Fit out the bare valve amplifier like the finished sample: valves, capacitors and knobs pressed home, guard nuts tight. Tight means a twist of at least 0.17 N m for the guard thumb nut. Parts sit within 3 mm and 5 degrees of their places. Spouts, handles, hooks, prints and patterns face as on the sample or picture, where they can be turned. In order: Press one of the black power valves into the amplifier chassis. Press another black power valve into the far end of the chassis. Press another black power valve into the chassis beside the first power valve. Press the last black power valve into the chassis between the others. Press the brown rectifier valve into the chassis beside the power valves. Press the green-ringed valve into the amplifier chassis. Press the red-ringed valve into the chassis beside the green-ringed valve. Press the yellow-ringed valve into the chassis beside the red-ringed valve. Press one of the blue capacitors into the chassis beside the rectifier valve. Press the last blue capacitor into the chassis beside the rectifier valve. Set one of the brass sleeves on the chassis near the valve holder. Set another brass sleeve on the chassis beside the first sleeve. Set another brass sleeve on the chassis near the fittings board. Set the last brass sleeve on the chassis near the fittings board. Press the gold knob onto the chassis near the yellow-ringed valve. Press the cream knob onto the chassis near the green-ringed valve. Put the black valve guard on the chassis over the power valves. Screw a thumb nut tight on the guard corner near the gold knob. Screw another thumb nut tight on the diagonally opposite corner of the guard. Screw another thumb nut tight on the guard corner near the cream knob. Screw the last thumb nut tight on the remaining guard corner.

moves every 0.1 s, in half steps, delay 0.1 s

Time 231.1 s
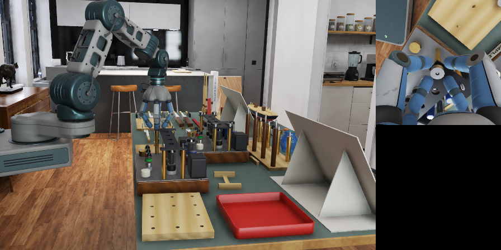C513 R471574589500600500599500513034t500473657i527500657m500526657r474500657e433475537

R500500500500388500500
R500500500500388500500
R500500500500388500500
R500498500500388500500
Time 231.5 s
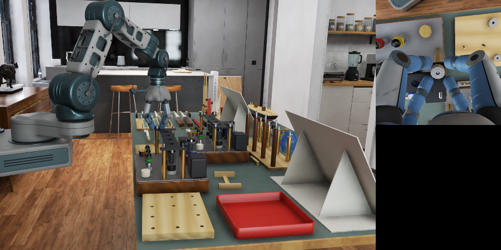C513 R471574589500600500558500582034t500473657i527500657m500526657r474500657e433475537

R500500500500388500500e501508496
R500500500500388498500
R499500498500388498500
R500500500500388500500
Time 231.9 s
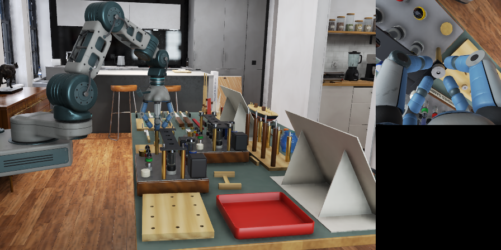C513 R471574589500600501479499598034t500473657i527500657m500526657r474500657e433476536

R500500500498388500500
R500500500500388500500
R498498500500386500500
R500500500500388500500
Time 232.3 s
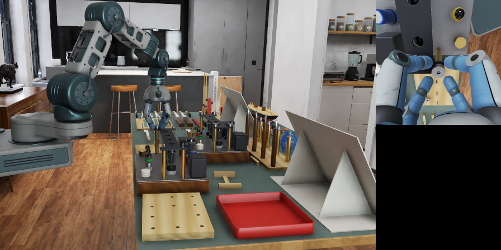C513 R471574589500600500414499551034t500473657i527500657m500526657r474500657e433476536

R500500500500388498500
R500500500500388498500e499506498
R500500498500388500500
R500500498500396500500
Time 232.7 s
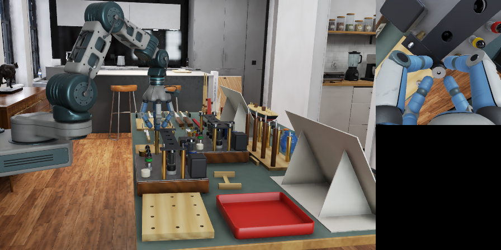C513 R471574589500600500404500472034t500473657i527500657m500526657r474500657e433476536

R500502500500432500500
hold
R500500500
hold
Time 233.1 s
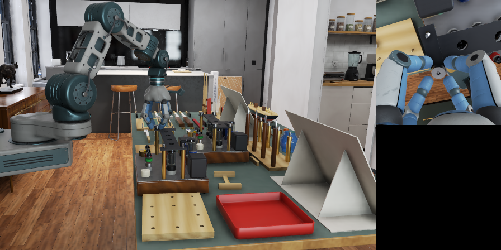C513 R471574589500600500423500436034t500473657i527500657m500526657r474500657e433477536

Rt500504500i497500500m500495500r503500500
hold
Rt500504500i497500500m500495500r503500500
Rt500504500i497500500m500495500r503500500
Rt500504500i497500500m500495500r503500500
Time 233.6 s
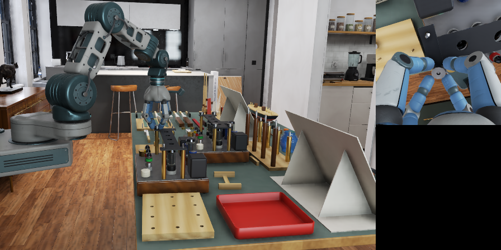C513 R471574589500600500423500437025t500478657i524500657m500522657r476500657e433477536

Rt500504501i497500501m500501500r503500501
Rt500499501i496500501m500501500r503500501
Ri496500500r504500500
Rt500503499i499500499m500498499r501500499
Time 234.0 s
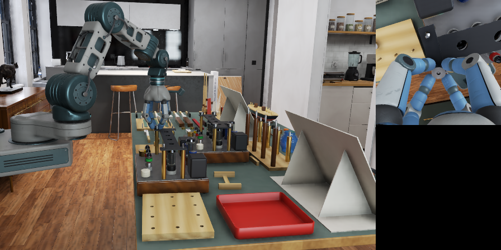C513 R471574589500600500423500437024t500479658i520500658m500522658r479500658e433477536

Rt500512495i486500493m500485493r514500493
Rt500520490i474500485m500472485r526500485
Rt500524485i466500477m500465477r534500477
Rt500523486i467500478r533500478
Rt500517491i475500485m500474485r525500485
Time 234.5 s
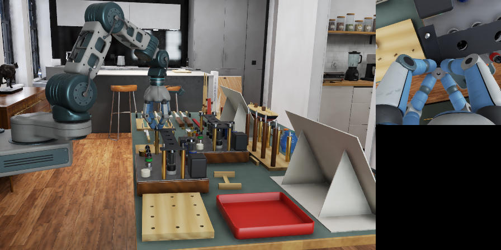C513 R471574589500600500423500437018t500482657i518500657m500519657r482500657e433477536

Rt500515492i477500487m500476486r523500487
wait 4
R498498500
hold
hold
R498498500500544500500t500519489i472500483m500471482r527500483
R498498500500590500500t500521488i469500480m500468480r530500480
R498498500500612500500t500522487i468500479m500467478r532500479
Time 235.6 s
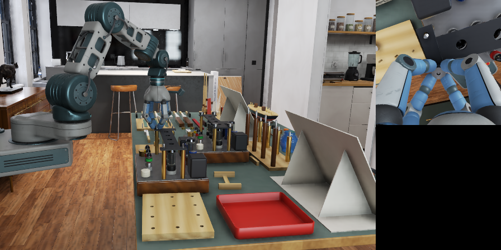C513 R471574589500600500416500446018t500482657i518500657m500519657r482500657e433477536

R500498500500614500500e499504496
R500498500500614500500
R498498500500612500500
R500498500500612500500
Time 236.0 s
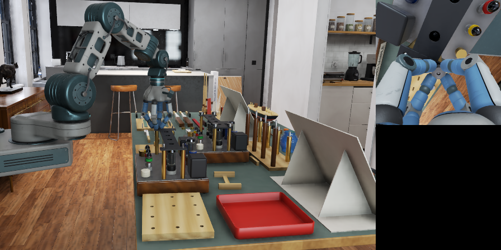C513 R471574589500600500403500524017t500483657i518500657m500518657r482500656e433477536

R500498500500612500500
R500498500500614500500
R500498502500614500500
R500498502500612500500
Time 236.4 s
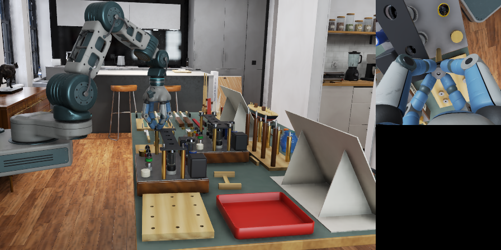C513 R471574589500600500452500588017t500483657i518500657m500519657r482500656e433476536

R500498502500612500500
R500498500500612500500
R500498500500612500500e499504496
R500498500500612500500
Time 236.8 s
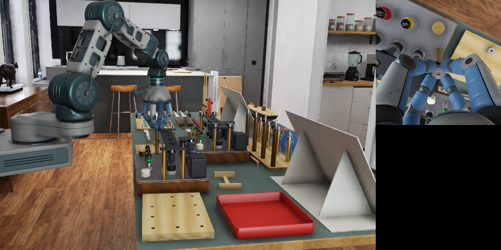C513 R471574589500600500532500595017t500483657i518500657m500518657r482500656e433475537

R500498500502614500500
R500498500500614500500
R500498500500612500500
R500498500500612500500
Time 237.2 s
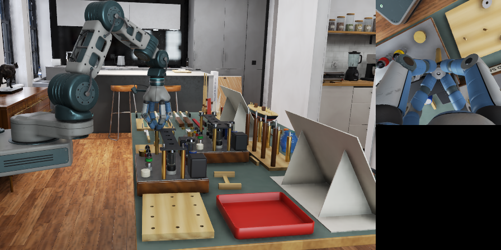C513 R471574589500600500591500541017t500483657i518500657m500519657r482500656e433475537

R500498500500612500500
R500498500500612500500
R500498500500614500500
R500498500500614500500e500502498
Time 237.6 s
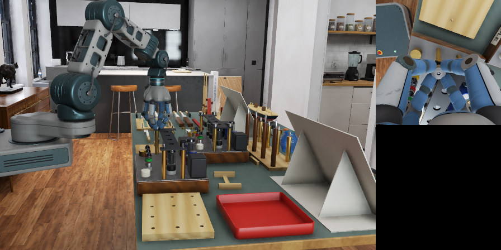C513 R471574589500600500592500461017t500483657i518500657m500519657r482500656e433474538

R500498500500612500500
R500498500500612500500
R500498500500612500500
R500498498500612498500
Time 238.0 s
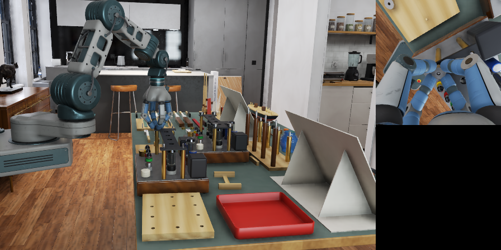C513 R471574589500600499533500406017t500483657i518500657m500519657r482500656e434474538

R500498500500606498500
R500498500500568500500
hold
Rt500520489i471500481m500470480r528500482
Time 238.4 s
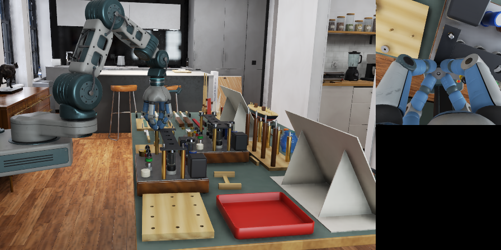C513 R471574589500600500465500406017t500483657i518500657m500519657r482500656e433474539

R500498500500500500500t500515492i477500487m500476486r522500487
hold
Rt500512494i482500491m500481490r517500491
Rt500504498i494500497m500493497r506500497
Rt500499500i501500500m500501500r499500500
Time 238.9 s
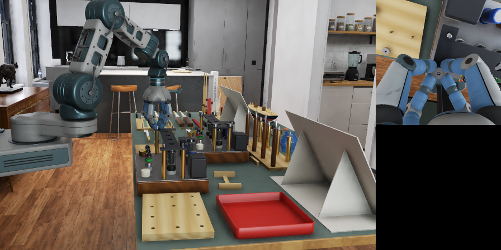C513 R471574589500600500464500407018t500482657i519500657m500519657r482500657e433474539

Rt500497500i503500500m500503500r497500500
Rt500496500i504500500m500504500r496500500
Rt500493500i506500500m500506500r494500500
Rt500495500m500504500
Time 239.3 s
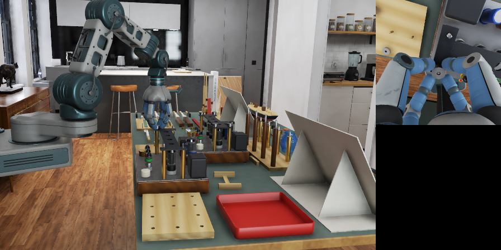C513 R471574589500600500464500407026t500478657i522500657m500523657r478500657e433473539

Ri503500500
R499498498500492500500
R499498498500454500500
R500498500500414500500
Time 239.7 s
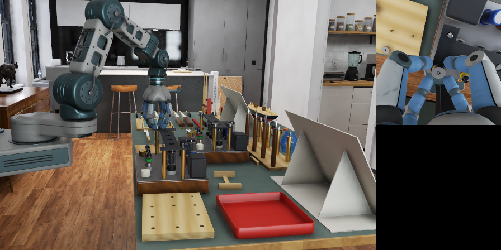C513 R471574589500600500470500405033t500474657i526500657m500526657r474500657e433473538

R500498502500392500500
R500500500500388500500e501508494
R500500500500388500500
R500500498500388500500
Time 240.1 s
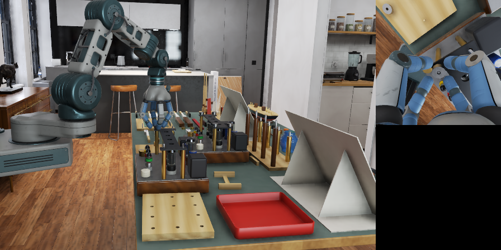C513 R471574589500600500545500411033t500474657i526500657m500526657r473500657e433474538

R500500502500388500500
R500500502500388500500
R500498500500388500500
R500500500500388500500
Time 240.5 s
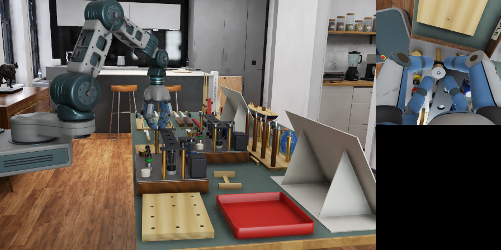C513 R471573589500600500596500472033t500474657i526500657m500526657r473500657e433475537

R500500500500388500500
R500500500500388500500
R500500500500388500500e501510494
R500500500500388500500
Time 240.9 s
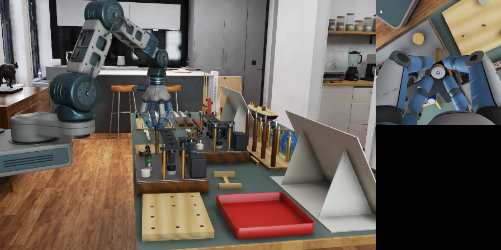C513 R471573589500600500586500551033t500474657i526500657m500526657r473500657e433475537

R500500498500386500500
R500500500500386500500
R500500500498388500500
R500500500498388500500
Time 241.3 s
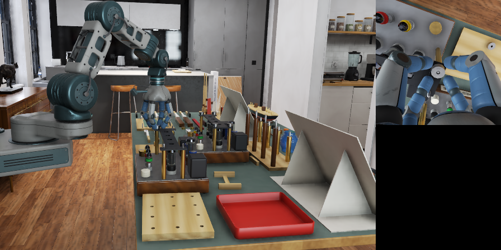C513 R471574589500600500520500598033t500474657i526500657m500526657r473500657e433476536

R500500500500388500500
R500500500500388500500
R500500500500388498500
R500500500500388500500
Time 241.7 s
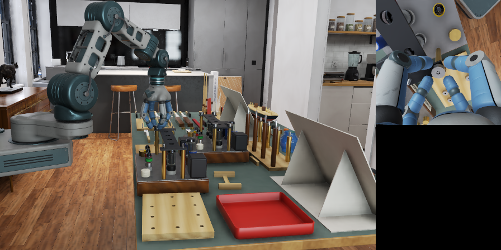C513 R471573589500600500442500581033t500474657i526500657m500526657r473500657e433476536

R500500500500388500500
R500500500500388500500
R500500500500388500500e499506496
R500500500500388500500
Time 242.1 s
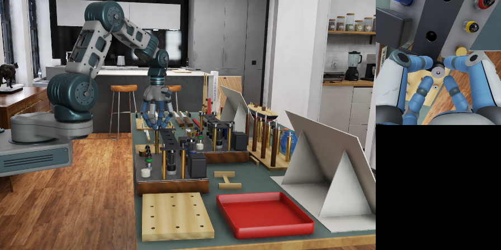C513 R471574589500600500401500513033t500474657i526500657m500526657r473500657e433476536

R500500500500388500500
R500502500500396500500
R500502500500434500500
R500500500500474498500
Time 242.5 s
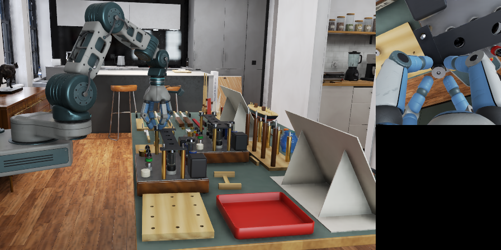C513 R471574589500600500420499441033t500474657i526500657m500526657r473500657e433477536

hold
hold
Rt500504500i496500500m500495500r504500500
hold
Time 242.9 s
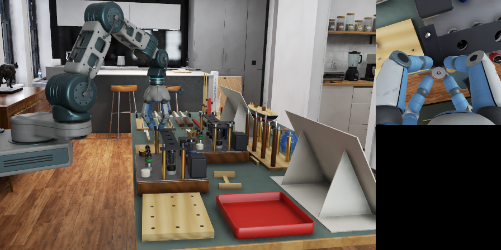C513 R471574589500600500423500436033t500474657i526500657m500526657r474500657e433477536

Rt500504500i496500500m500495500r504500500
Rt500504500i495500500m500495500r504500500
Rt500504500m500495500r504500500
Rt500504500i495500500m500500499r504500500
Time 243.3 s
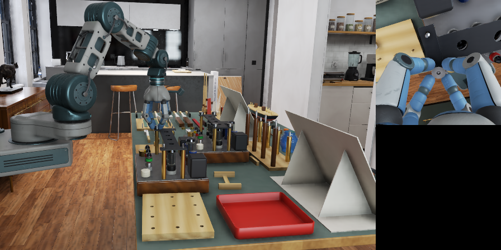C513 R471574589500600500423500437023t500479657i521500657m500521658r479500657e433477536

R500500500t500501500i499500500m500497499r501500500
Rt500509496i486500493m500484492r513500494
Rt500517490i473500484m500471484r525500485
Rt500523486i466500477m500464477r533500478
Rm500465477
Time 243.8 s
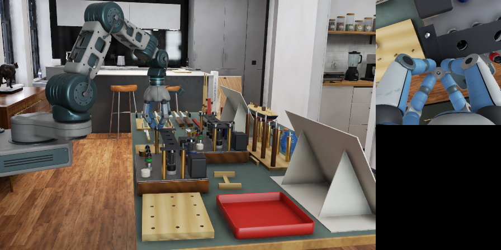C513 R471574589500600500423500437018t500482657i519500657m500519657r481500657e433477536

Rt500521487
hold
Rt500520488
hold
R500498500502508500500
R500498500502546500500
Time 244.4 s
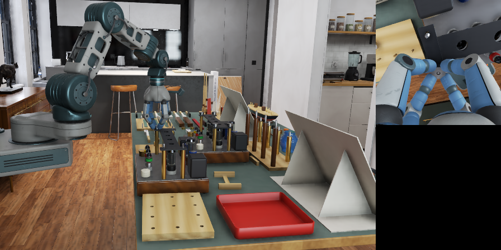C513 R471574589500600500422500437018t500482656i518500657m500518657r482500656e433477536

R500498500500588500500
R500498500500608500500
R500498500500612500500e499506496
R500498500500612500500
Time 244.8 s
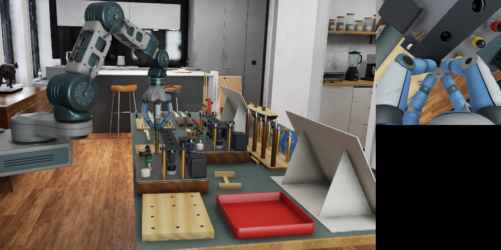C513 R471574589500600500400500494018t500482656i518500657m500518657r482500656e433476536

R500498500500612500500
R500498500500614500500
R500498500500614500500
R500498500500612500500
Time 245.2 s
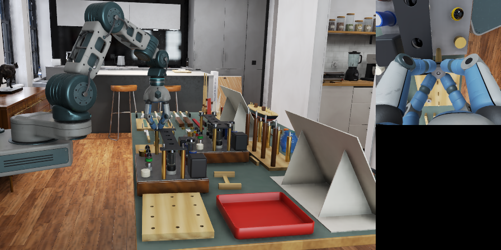C513 R471574589500600500428500570018t500482656i518500657m500518657r482500656e433477536

R500498500500612500500
R500498500500612500500
R500498500500614500500
R500498500500614500500
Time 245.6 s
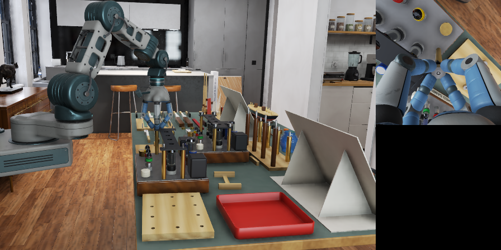C513 R471574589500600500502500600018t500482656i518500657m500518657r482500656e433476536

R500498500500612500500e500502500
R500498500500612500500
R500498500500612500500
R500498500500612502500
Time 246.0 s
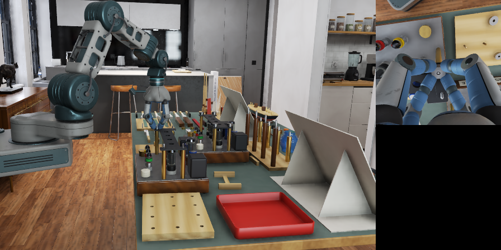C513 R471574589501600500575500566018t500482656i518500657m500518657r482500656e433476537

R500498500500612500500
R500498500500614500500
R500498500500614500500
R500498500502612500500e501502496
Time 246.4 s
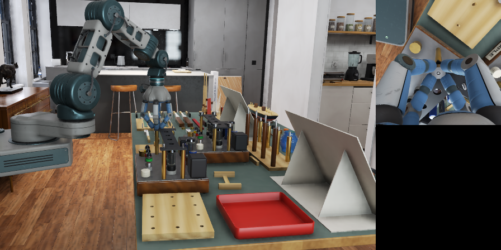C513 R471574589500600500599500489018t500482656i518500657m500518657r482500656e433475538

R500498500502612500500
R500498500500612500500
R500498500500612500500
R500498500500614500500
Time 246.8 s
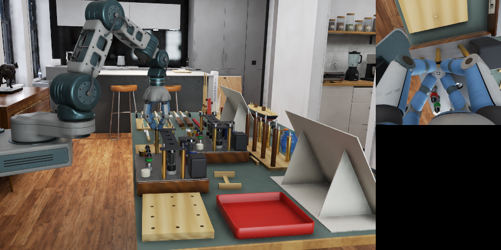C513 R471574589500600500560500420018t500482656i518500657m500518657r482500656e433475538

R500498500500614500500
R500498500500612500500
R500498500500604500500e499502496
R500498500502566500500
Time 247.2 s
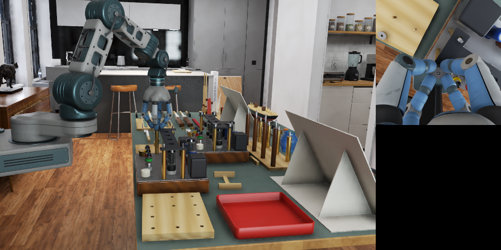C513 R471574589500600500482500402018t500482656i518500657m500518657r482500656e433474538

R500498500502526500500
hold
hold
Rt500515492i475500485m500473484r524500485
Rt500505498i491500496m500490496r509500496
